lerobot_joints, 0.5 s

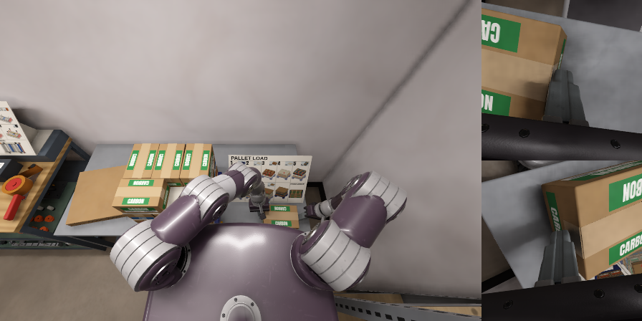R joints 45 82 51 38 39 34 -80, 296 -312 74, 2 47 -88, 3 88 47, 0. L joints -41 95 19 50 39 28 3, 304 -106 77, -27 -15 -95, -1 99 -16, 0. Torso joints 926. Base. Head 0 58. Camera 11 -3 1087, 53 0 -85, 0 -100 0
{"right_j1.pos": 44.5, "right_j2.pos": 82.4, "right_j3.pos": 51.2, "right_j4.pos": 38.2, "right_j5.pos": 39.0, "right_j6.pos": 33.9, "right_j7.pos": -79.8, "right_grip.pos": 0, "left_j1.pos": -40.6, "left_j2.pos": 94.6, "left_j3.pos": 19.4, "left_j4.pos": 49.9, "left_j5.pos": 38.8, "left_j6.pos": 27.7, "left_j7.pos": 3.5, "left_grip.pos": 0, "t1.pos": 925.6, "forward.pos": 0.0, "left.pos": 0.0, "turn_left.pos": 0.0, "pan.pos": 0.0, "tilt.pos": 58.1}

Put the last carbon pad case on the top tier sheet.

{"right_j1.pos": 43.1, "right_j2.pos": 73.9, "right_j3.pos": 57.2, "right_j4.pos": 42.6, "right_j5.pos": 42.5, "right_j6.pos": 32.0, "right_j7.pos": -82.2, "right_grip.pos": 0, "left_j1.pos": -41.8, "left_j2.pos": 88.6, "left_j3.pos": 21.6, "left_j4.pos": 54.0, "left_j5.pos": 40.2, "left_j6.pos": 26.8, "left_j7.pos": 3.1, "left_grip.pos": 0, "t1.pos": 925.6, "forward.pos": 0.1, "left.pos": 0.0, "turn_left.pos": 0.0, "pan.pos": -0.2, "tilt.pos": 58.0}
